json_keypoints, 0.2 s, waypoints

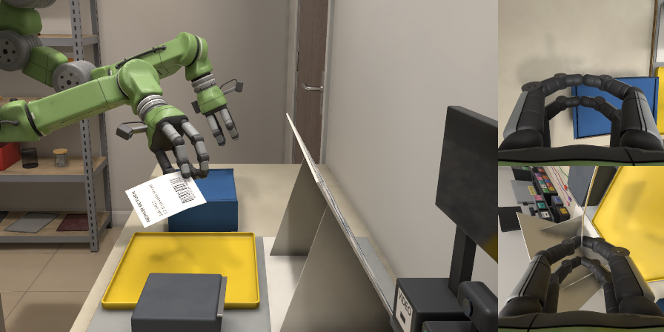R 515 -289 192, 50 -69 -53, -30 43 -85, 0, tips 19 -4 146, 18 7 146, -18 5 146, -18 -5 146. L 581 107 144, 41 -12 -90, -2 -99 12, 0, tips 18 9 130, 18 -4 130, -18 -7 130, -18 6 130. Base. Camera 582 -1134 456, 4 96 -29, 100 -3 1
{"right": {"points": [455.8, -206.7, 255.4, 518.4, -293.6, 200.4, 512.3, -285.0, 183.4], "thumb": [18.8, -4.1, 146.0], "index": [18.4, 6.5, 145.6], "middle": [-18.4, 4.6, 146.3], "ring": [-18.4, -5.4, 146.5]}, "left": {"points": [532.0, 121.8, 252.9, 580.9, 97.3, 145.6, 581.3, 117.1, 143.2], "thumb": [18.4, 8.6, 130.0], "index": [18.4, -4.3, 130.2], "middle": [-18.4, -6.7, 129.8], "ring": [-18.4, 6.2, 130.1]}, "base": [0.0, 0.0, 0.000]}

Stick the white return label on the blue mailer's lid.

{"right": {"points": [426.2, -165.0, 256.6, 506.5, -236.4, 202.3, 500.0, -228.1, 185.4], "thumb": [18.7, 12.3, 136.8], "index": [18.4, -15.2, 133.6], "middle": [-18.4, -20.3, 132.1], "ring": [-18.4, 19.5, 132.4]}, "left": {"points": [531.4, 121.9, 253.0, 580.4, 97.4, 145.8, 580.8, 117.3, 143.3], "thumb": [18.4, 7.0, 129.7], "index": [18.4, -1.4, 128.6], "middle": [-18.4, -4.5, 128.5], "ring": [-18.4, 4.1, 129.0]}, "base": [0.0, 0.3, 0.000]}
